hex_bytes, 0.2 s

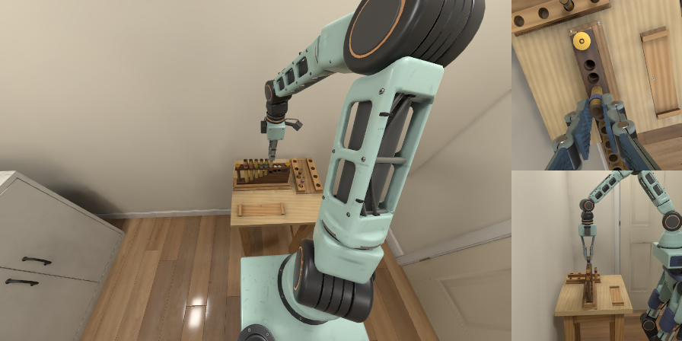R 69 534 514, 0 100 1, 3 1 -100, 15. Base. Camera 761, 0 78 62, 100 0 0

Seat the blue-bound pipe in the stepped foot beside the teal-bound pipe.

8007FC877800800800EF5800800800
